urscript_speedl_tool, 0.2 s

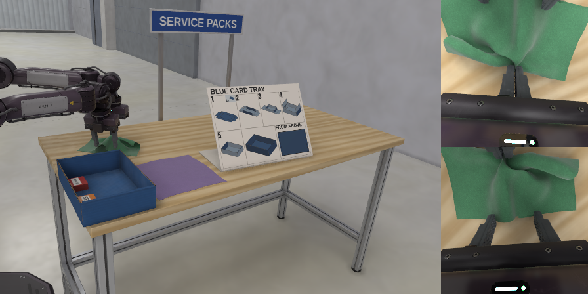R -389 492 1194, 2 97 24, 100 0 -8, 60. L -388 492 1293, 0 100 0, -100 0 8, 2. Base. Camera 533, 2 37 93, 100 -7 0

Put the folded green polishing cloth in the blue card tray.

speedl(in_tool([0.012, 0.003, 0.057, -0.02, 0.02, 0.00]), a=5) # right
rq_move(88) # right
speedl(in_tool([0.000, 0.000, 0.000, 0.00, 0.00, 0.00]), a=5) # left
rq_move(255) # left
set_base([0.000, 0.000, 0.00])
